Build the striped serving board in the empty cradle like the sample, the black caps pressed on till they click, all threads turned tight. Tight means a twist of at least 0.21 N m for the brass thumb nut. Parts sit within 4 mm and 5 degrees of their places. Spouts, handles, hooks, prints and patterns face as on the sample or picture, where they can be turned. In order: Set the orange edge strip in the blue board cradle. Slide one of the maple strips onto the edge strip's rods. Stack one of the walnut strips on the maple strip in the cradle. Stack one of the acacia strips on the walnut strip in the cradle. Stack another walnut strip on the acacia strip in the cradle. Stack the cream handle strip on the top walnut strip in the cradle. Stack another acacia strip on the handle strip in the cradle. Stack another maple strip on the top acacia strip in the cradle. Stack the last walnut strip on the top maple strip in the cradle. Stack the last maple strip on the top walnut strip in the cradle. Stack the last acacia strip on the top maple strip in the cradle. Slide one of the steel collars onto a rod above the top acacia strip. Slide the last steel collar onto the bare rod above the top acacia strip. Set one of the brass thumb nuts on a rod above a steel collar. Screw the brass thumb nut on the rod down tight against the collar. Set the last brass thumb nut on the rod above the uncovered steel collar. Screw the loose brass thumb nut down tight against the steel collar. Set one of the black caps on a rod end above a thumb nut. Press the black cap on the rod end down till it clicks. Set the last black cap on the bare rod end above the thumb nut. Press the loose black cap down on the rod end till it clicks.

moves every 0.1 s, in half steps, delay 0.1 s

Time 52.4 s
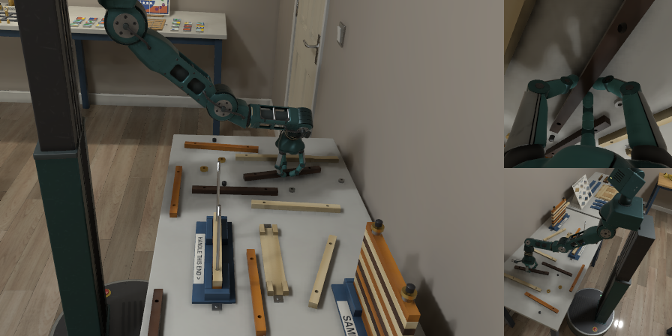C530 R540710611500600500528500404022t500475652i514508650m486508649e481639581

R502442484500510500500i492493495m507493496
R505436465500520500500i492492495m507493496
R507438449500528500500i493492495m507493496
R510442439500532500500i493492495m506492496
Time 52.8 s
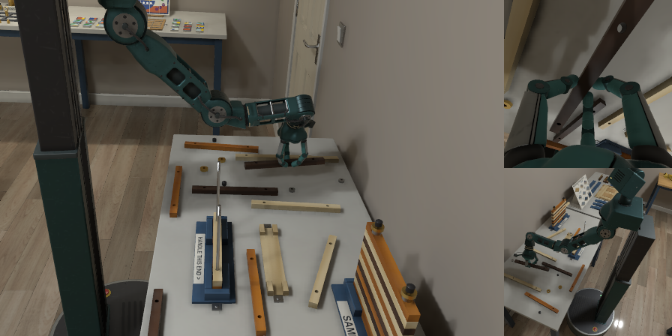C530 R540698606501600500518500402022t500475652i514508650m486508649e479642578

R510448439498532502500i493491495m506492496
R509458449498528502500i494491496m506491496
R506470463500520500500i494490495m505491496
R504480476500514500500i494490495m505491496
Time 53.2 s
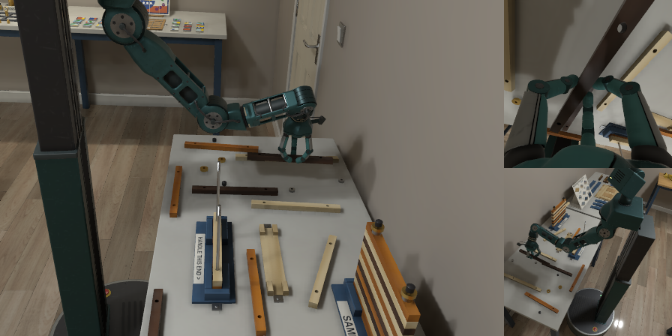C530 R542688594500600500496500400022t500475652i514508650m486508650e477644572

R503488486500508500500t500517492i494490495m505490496
R501494494i495490495m504490496
Rt500518492i495489495m504490496
Ri495489496m504490496
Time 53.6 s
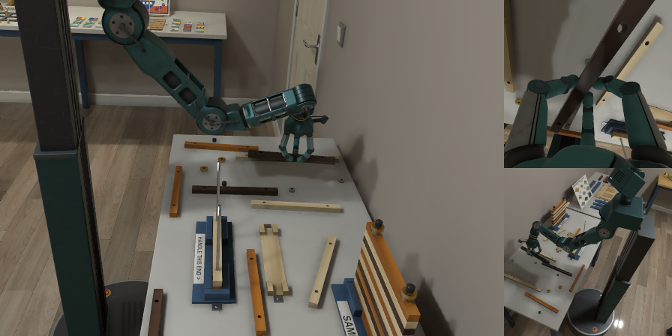C530 R543685591500600500491500400022t500475652i514508650m486508650e477644571

Ri496489496m503490496
Ri496489496m503490497 B496500496
Ri496489496m503490497 B485500486
Ri497489496m502490497 B470501473
R491494495i497489497m502489497 B457501461
